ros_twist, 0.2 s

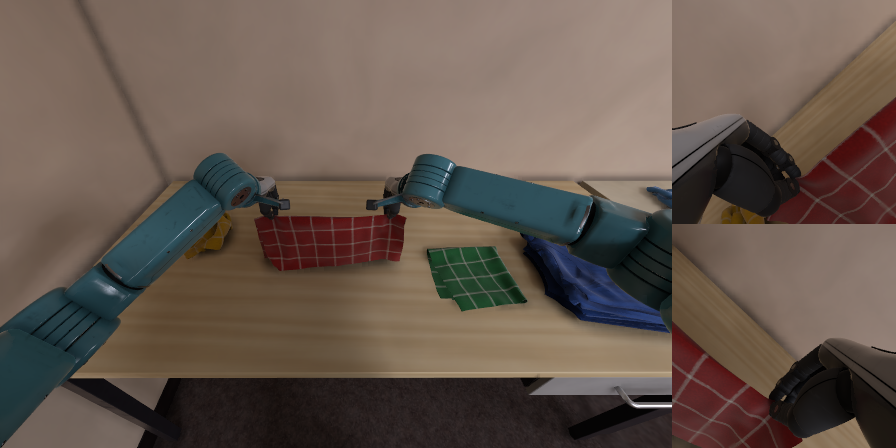R 651 -131 965, 19 0 -98, 98 0 19, 0, tips 15 45 122, 21 57 125, 4 55 123. L 651 156 966, 19 -1 -98, -98 0 -19, 0, tips 15 -43 122, 23 -54 125, 4 -54 124. Base. Head 0 40. Camera 165 0 1342, 77 0 -64, 0 -100 0

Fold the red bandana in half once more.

right_twist: {linear: {x: 0.076, y: 0.000, z: 0.077}, angular: {x: 0.01, y: -0.22, z: 0.01}}
right_gripper: {position: 0.000}
right_thumb: {thumb_x: 0.000, thumb_y: 0.000, thumb_z: 0.000}
right_index: {index_x: 0.000, index_y: 0.000, index_z: 0.000}
right_middle: {middle_x: 0.000, middle_y: 0.000, middle_z: 0.000}
left_twist: {linear: {x: 0.077, y: 0.003, z: 0.073}, angular: {x: 0.04, y: -0.22, z: 0.00}}
left_gripper: {position: 0.000}
left_thumb: {thumb_x: 0.000, thumb_y: 0.000, thumb_z: 0.000}
left_index: {index_x: 0.000, index_y: 0.000, index_z: 0.000}
left_middle: {middle_x: 0.000, middle_y: 0.000, middle_z: 0.000}
cmd_vel: {linear: {x: 0.000, y: 0.000}, angular: {z: 0.00}}
head: {pan: 0.00, tilt: 0.00}
